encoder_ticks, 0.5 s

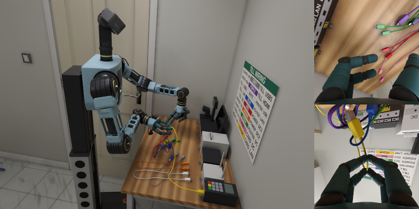R joints 11 10 -74 101 -71 -110 -3, 400 -85 211, 82 -56 -12, 57 82 0, 0, tips 18 -2 130, 19 7 131, -19 5 132, -19 -4 132. L joints 44 27 -49 79 48 -94 57, 523 187 118, 0 0 -100, -93 -37 0, 63, tips 18 92 115, 19 13 111, -19 13 111, -19 92 115. Torso joints 869. Base. Camera 216 -1018 798, 10 91 -41, 99 -8 6
2174,2157,1208,3199,1240,800,2019,0,18,-2,130,19,7,131,-19,5,132,-19,-4,132,2545,2361,1487,2946,2591,980,2696,63,18,92,115,19,13,111,-19,13,111,-19,92,115,869,0,0,2048

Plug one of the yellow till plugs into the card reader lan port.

2088,2279,1220,3377,1251,958,1964,0,19,26,110,19,-34,97,-19,-34,96,-19,37,95,2545,2361,1487,2947,2591,980,2696,63,18,93,115,19,13,111,-19,14,111,-19,92,115,869,0,0,2048
